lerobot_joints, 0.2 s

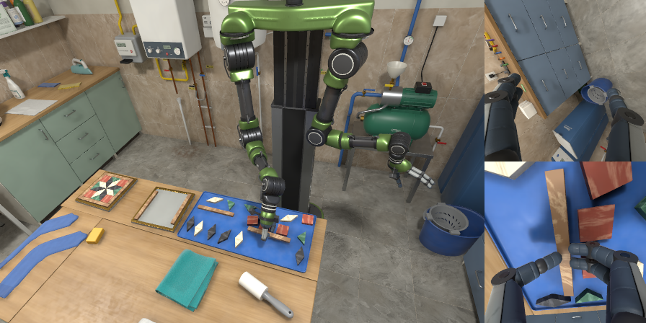R joints -32 10 86 -25 -64 -139, 533 15 882, 0 1 -100, -100 7 0, 9, tips 0 -13 129, 12 13 131, -12 13 131. L joints 74 -18 124 -12 -100 -15, 156 585 951, 17 68 -71, -48 -58 -66, 126, tips 0 75 145, 12 -74 147, -12 -74 147. Torso joints 728. Base. Camera 1182 211 1874, -70 -30 -65, -32 94 -9
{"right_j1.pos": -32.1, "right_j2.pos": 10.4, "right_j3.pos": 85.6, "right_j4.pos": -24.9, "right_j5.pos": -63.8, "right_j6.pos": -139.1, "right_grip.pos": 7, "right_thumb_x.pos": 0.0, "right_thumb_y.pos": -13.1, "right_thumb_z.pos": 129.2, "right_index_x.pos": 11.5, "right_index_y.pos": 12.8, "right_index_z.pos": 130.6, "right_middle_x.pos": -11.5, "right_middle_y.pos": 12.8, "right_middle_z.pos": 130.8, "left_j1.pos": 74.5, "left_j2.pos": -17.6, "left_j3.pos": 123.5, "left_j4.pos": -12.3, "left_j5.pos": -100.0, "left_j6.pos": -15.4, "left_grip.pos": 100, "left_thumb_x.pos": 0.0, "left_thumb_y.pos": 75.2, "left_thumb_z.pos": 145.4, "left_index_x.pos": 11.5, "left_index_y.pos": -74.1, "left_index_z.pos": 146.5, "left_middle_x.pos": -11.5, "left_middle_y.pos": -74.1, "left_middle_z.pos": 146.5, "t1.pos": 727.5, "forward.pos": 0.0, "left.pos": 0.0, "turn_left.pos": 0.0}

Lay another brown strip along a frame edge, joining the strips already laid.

{"right_j1.pos": -31.8, "right_j2.pos": 9.9, "right_j3.pos": 88.3, "right_j4.pos": -30.8, "right_j5.pos": -71.9, "right_j6.pos": -127.7, "right_grip.pos": 0, "right_thumb_x.pos": 0.0, "right_thumb_y.pos": -6.1, "right_thumb_z.pos": 125.2, "right_index_x.pos": 11.5, "right_index_y.pos": 6.8, "right_index_z.pos": 127.6, "right_middle_x.pos": -11.5, "right_middle_y.pos": 6.8, "right_middle_z.pos": 127.8, "left_j1.pos": 74.5, "left_j2.pos": -17.6, "left_j3.pos": 123.5, "left_j4.pos": -12.3, "left_j5.pos": -99.9, "left_j6.pos": -15.4, "left_grip.pos": 100, "left_thumb_x.pos": 0.0, "left_thumb_y.pos": 75.2, "left_thumb_z.pos": 145.4, "left_index_x.pos": 11.5, "left_index_y.pos": -74.1, "left_index_z.pos": 146.5, "left_middle_x.pos": -11.5, "left_middle_y.pos": -74.1, "left_middle_z.pos": 146.5, "t1.pos": 727.6, "forward.pos": 0.0, "left.pos": 0.1, "turn_left.pos": 0.0}
